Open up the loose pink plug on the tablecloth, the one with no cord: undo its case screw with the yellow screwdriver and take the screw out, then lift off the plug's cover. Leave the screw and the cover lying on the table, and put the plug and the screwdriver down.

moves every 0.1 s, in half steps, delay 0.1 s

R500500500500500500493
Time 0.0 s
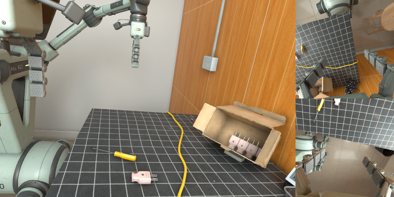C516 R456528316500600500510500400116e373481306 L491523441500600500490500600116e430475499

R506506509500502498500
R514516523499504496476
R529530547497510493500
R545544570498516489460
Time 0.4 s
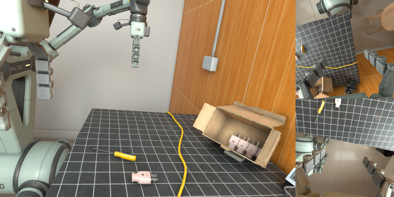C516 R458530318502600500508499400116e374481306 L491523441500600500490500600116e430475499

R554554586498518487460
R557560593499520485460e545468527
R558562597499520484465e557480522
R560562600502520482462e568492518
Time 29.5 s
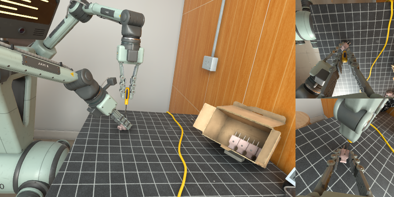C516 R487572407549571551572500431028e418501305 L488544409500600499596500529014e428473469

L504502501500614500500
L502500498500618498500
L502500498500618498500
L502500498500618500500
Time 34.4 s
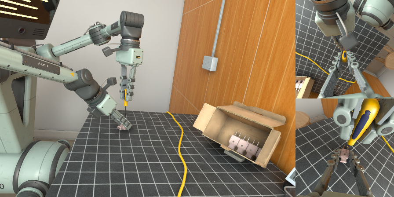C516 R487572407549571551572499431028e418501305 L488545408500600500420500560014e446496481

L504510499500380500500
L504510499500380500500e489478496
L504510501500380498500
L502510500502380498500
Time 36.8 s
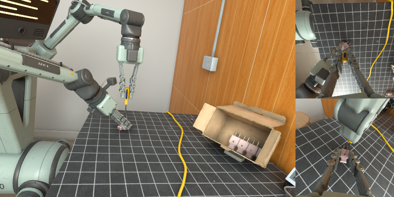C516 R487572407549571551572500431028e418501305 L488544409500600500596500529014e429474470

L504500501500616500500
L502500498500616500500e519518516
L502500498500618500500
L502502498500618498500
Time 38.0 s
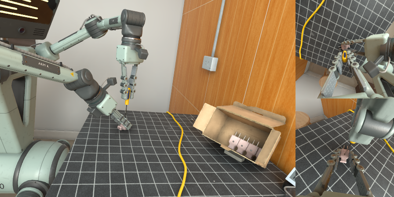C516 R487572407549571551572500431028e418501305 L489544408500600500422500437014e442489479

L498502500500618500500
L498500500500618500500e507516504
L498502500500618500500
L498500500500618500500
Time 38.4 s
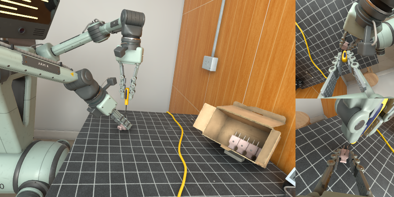C516 R487572407549571551572500431028e418501305 L488544408500600499401500510014e444493480

L498502502500618498500
L498500502500618498500
L500500502502618500500
L500500502502618500500e504512503
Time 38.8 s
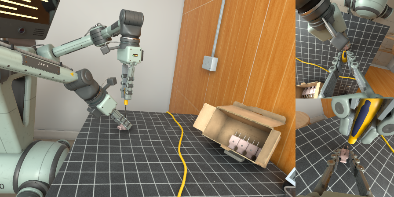C516 R487572407549571551572500431028e418501305 L488544408500600499446501584014e446498481

L500502502500618500500
L502500502500616500500
L502500502500598500500
L500500502500576500500
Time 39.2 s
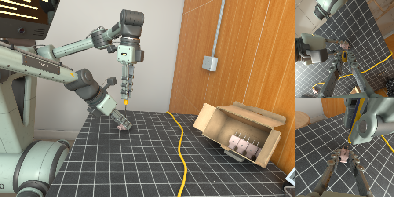C516 R487572407549571551572500431028e418501305 L488544408500600500531500595014e448501482

L500500500500542500500
L502500500500514500500
hold
hold
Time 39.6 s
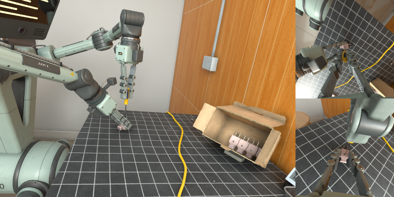C516 R487572407549571551572500431028e418501305 L488544409500600500563500578014e448502482

L500504500
L498506500
L500508500
L500508500
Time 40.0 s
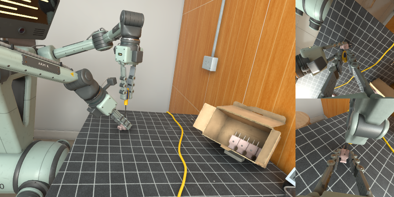C516 R487572407549571551572500431028e418501305 L488544409500600499563500578014e448503482

L500508500
L500510500
L500512500502500500500
hold
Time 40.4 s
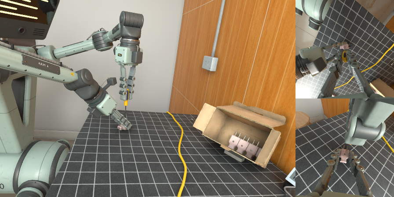C516 R487572407549571551572499431028e418501305 L488545409500600499563500578014e449503482

hold
hold
L502508500
L502506500
L502504502
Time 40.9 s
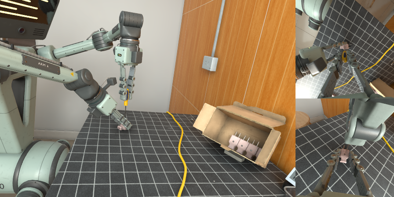C516 R487572407549571551572499431028e418501305 L488545409500600500563500578014e449503482

L499504504
hold
hold
hold
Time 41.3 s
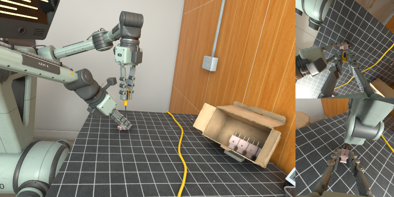C516 R487572407549571551572499431028e418501305 L487545409500600500563500578014e449503483

L502506500
L502508500
L500512498
hold
hold
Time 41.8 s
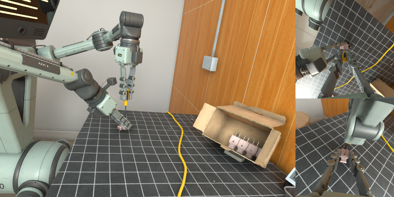C516 R487572407549571551572499431028e418501305 L488545409500600500563500578014e449503482

hold
L502508500
L502506498
L500504498
hold
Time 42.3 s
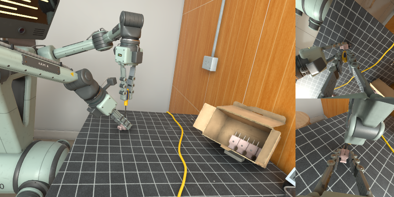C516 R487572407549571551572499431028e418501305 L488545409500600500563500578014e449503482

L500504498
hold
hold
L500506498
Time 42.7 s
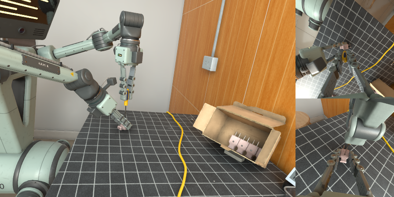C516 R487572407549571551572499431028e418501305 L488545409500600501563499578014e449503481

L500508500
L500512500
hold
hold
L500512500500472500500
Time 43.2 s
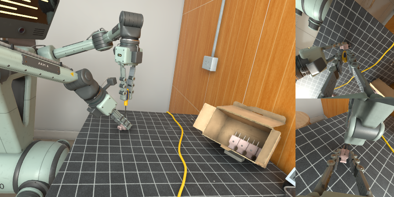C516 R487572407549571551572499431028e418501305 L488545409501600500563499578014e449503482

L500512498500442500500
L500512498500414502500e496490501
L503512496500392502500e492484500
L501512496500382500500
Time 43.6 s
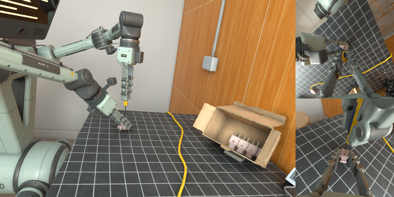C516 R487572407549571551572499431028e418501305 L487545409500600500529500596014e448501482

L503512496500380500500
L503512496500380500500
L505512497500380500500
L505512497500380498500
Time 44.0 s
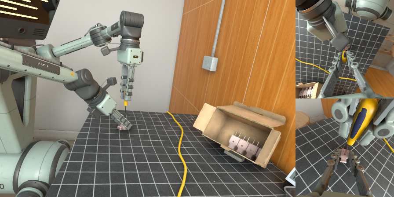C516 R487572407549571551572499431028e418501305 L488545408500600500435500576014e446498481

L504512499500380498500
L504512499500380498500e490480498
L506512501500382500500e489476496
L506512501500380500500
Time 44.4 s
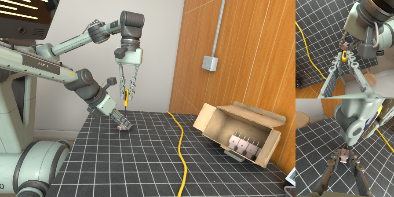C516 R487572407549571551572499431028e418501305 L488545408500600500400500496014e445494480

L504512501502380498500
L504512501502382498500
L504512503502380498500
L503512505502380500500
